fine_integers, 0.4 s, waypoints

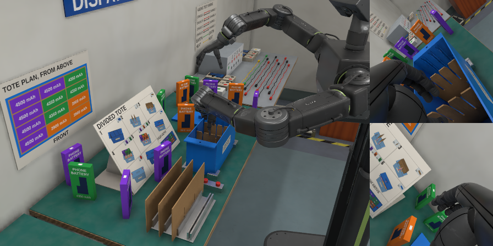R 561 -201 364, 0 0 -100, 100 0 0, 81, tips 13 -10 103, 18 89 104, 3 90 105, -11 90 102, -24 88 86. L 528 39 199, 1 -11 -99, 12 99 -11, 28, tips 12 -19 104, 20 -60 106, 6 -59 105, -8 -34 56, -18 -33 50. Base. Camera 462 1233 839, 12 -87 -47, -99 -15 2
56104,-20094,36367,-22174,-22208,-38,8060,1255,-1038,10328,1775,8901,10426,331,8963,10528,-1055,8991,10217,-2367,8785,8576,52846,3940,19941,1907,31138,-1764,2795,1248,-1896,10411,1959,-5955,10562,580,-5947,10519,-804,-3369,5575,-1794,-3256,5021,0,0,0

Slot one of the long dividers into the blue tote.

56119,-20061,36368,-22185,-22214,-21,8060,1252,-1034,10329,1776,8898,10428,330,8961,10528,-1056,8989,10218,-2367,8783,8577,55809,14205,19303,-5805,30443,-1521,2826,1260,-1864,10414,1967,-5923,10554,578,-5954,10516,-803,-3369,5581,-1780,-3257,5031,-1,-7,5
